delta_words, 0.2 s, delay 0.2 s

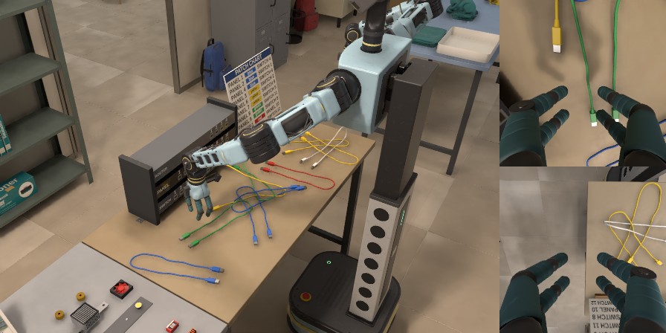R 426 983 1980, 0 100 0, -53 0 -85, 37, tips 19 -27 131, 19 27 131, -19 27 131, -19 -27 131. L -175 1148 1314, 0 100 0, 55 0 -84, 38, tips 18 27 131, 19 -27 131, -19 -27 131, -19 27 131. Base. Camera 1219, 0 59 81, 100 0 0

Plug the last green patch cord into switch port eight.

R right 0 open 1t500500500i500500500m500500500r500500500 L left 27 down 25 near 43 ccw 9 close 1t500500501i500500500m500500500r500501500 B500500500
